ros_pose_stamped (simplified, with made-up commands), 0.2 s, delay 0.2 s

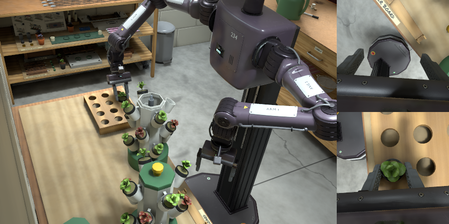R 413 -388 68, 1 47 -88, 100 -2 0, 44. L 324 303 189, 0 0 -100, 69 -72 0, 110. Base. Camera 926 983 1138, -39 -68 -62, -89 44 8
right_pose: {position: {x: 0.4134, y: -0.3877, z: 0.0678}, orientation: {x: -0.693, y: -0.678, z: -0.175, w: 0.170}}
right_gripper: {position: 0.0445}
left_pose: {position: {x: 0.3242, y: 0.3031, z: 0.1889}, orientation: {x: 0.928, y: 0.374, z: 0.000, w: 0.000}}
left_gripper: {position: 0.1097}
base: {forward: 0.0000, left: 0.0000, turn_left: 0.000}

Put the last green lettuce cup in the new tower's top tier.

right_pose: {position: {x: 0.4134, y: -0.3875, z: 0.0740}, orientation: {x: -0.693, y: -0.678, z: -0.175, w: 0.169}}
right_gripper: {position: 0.0396}
left_pose: {position: {x: 0.3244, y: 0.3031, z: 0.1888}, orientation: {x: 0.928, y: 0.374, z: 0.000, w: 0.001}}
base: {forward: -0.0001, left: 0.0001, turn_left: 0.000}
